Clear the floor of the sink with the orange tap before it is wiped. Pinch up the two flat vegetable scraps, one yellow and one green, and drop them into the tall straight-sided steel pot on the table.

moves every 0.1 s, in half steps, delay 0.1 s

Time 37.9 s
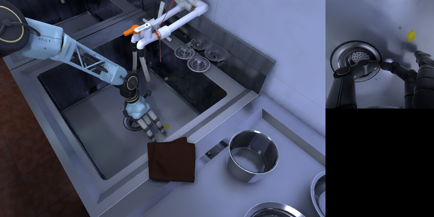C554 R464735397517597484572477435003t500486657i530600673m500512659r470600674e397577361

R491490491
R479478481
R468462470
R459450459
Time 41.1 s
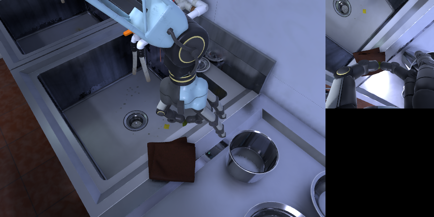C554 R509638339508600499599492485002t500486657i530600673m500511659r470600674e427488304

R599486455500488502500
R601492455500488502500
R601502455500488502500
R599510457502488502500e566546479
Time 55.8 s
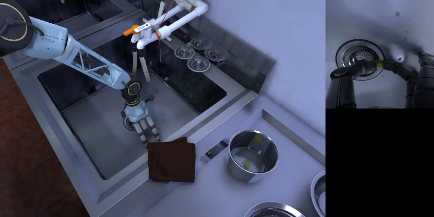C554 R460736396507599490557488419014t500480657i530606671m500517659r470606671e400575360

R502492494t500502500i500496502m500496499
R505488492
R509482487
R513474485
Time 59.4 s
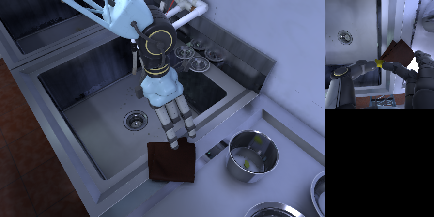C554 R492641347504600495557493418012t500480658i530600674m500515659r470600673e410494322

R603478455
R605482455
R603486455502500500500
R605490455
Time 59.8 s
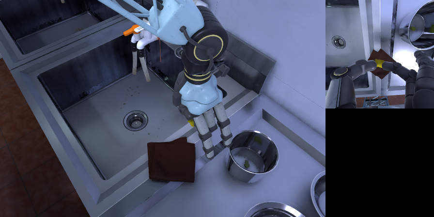C554 R514637337502600495557495418012t500480658i530600674m500515659r470600673e424497317

R606498453
R603506455
R597518457502500500500e569550483
R587528462
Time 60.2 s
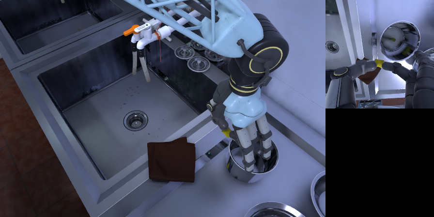C554 R537636328502600496557496418012t500480658i530600674m500515659r470600673e440505312

R566532471
R545526481502500498500
R523514490
hold
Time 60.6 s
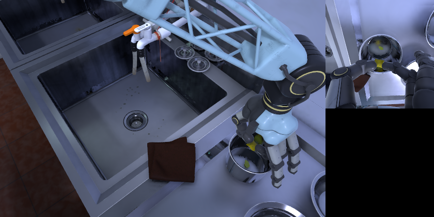C554 R551642322501600497557497418012t500480658i530600674m500515659r470600673e452515309

hold
R500498502
Rt500502500
R500498500t500501500m500499499
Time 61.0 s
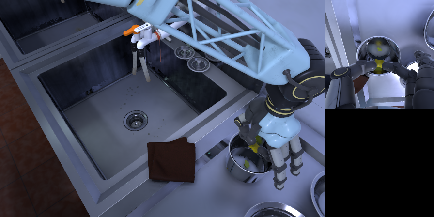C554 R552643321502600498557497418012t500480658i530600674m500515659r470600673e452515309

R498496500t500499500m500501500
R500492500
R500488500t500498500m500501500
R500484500t500498500m500502500
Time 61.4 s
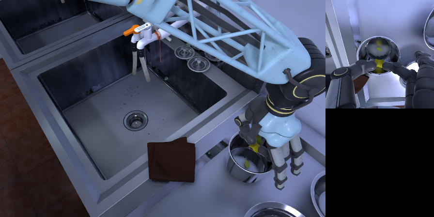C554 R552642321502600498557497418013t500480658i530600674m500516659r470600673e452515309

R500478500t500496500i500502499m500504500r500502499
R500460498t500494500i500513493m500508501r500512493
R496440498t500491501i500518489m500510501r500515491
R489418491t500489500i500516489m500512500r500514491
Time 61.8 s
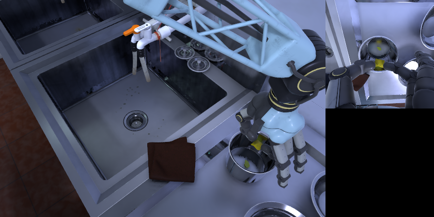C554 R553637321502600498557497418021t500476658i530604672m500520659r470603672e451512308

R479408482t500488502i500511491m500512502r500511492
R468412476t500488507i500508493m500512507r500509493
R462424471t500489512m500511512r500507495
R466444474t500488516m500511515r500505496
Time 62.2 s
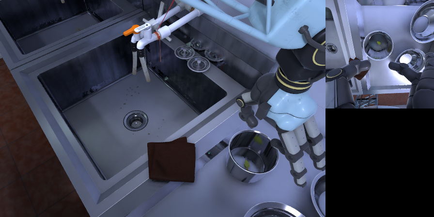C554 R548619318502600498557497418048t500463660i530621660m500535663r470620661e443501304

R473462478t500488511i500502499m500511511
R485482487t500489506m500510506
Rt500489502m500510502r500503497
Rt500489500m500510500
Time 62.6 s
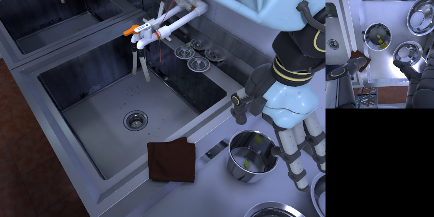C554 R543610313502600498557497418078t500448676i530625657m500550678r470622660e437493301

R500502500t500489500m500511500
Rt500489499m500511500
Rt500489499m500512500
Rt500488499m500511499
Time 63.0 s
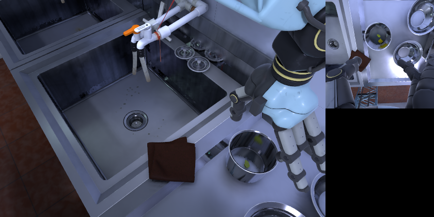C554 R543610313502600498557497418105t500435676i530625657m500563678r470622659e437493301

Rt500488500m500511500
Rt500489500m500511500
Rt500489500m500511500
Rt500489500m500511500
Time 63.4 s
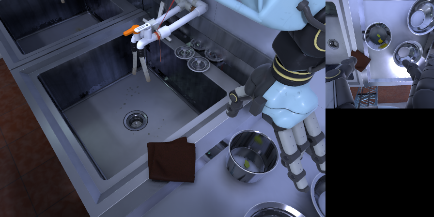C554 R543610313502600498557497418133t500421676i530625657m500577678r470622659e437493301

Rt500490501m500510500
Rt500494500m500506500
Rt500496500
hold
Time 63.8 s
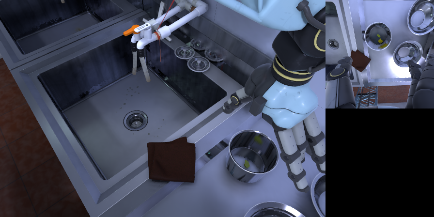C554 R543610313502600498557497418152t500409676i530625657m500591678r470622659e437493301

hold
hold
hold
hold
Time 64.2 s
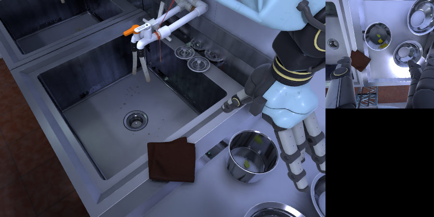C554 R543610313502600498557497418152t500407676i530625657m500591678r470622659e437493301

hold
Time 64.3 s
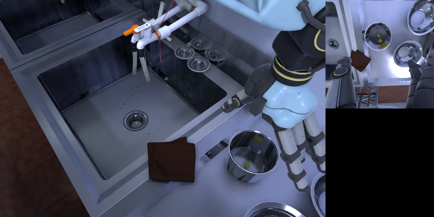C554 R543610313502600498557497418152t500407676i530625657m500591678r470622659e437493301

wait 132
Rr500502498
done
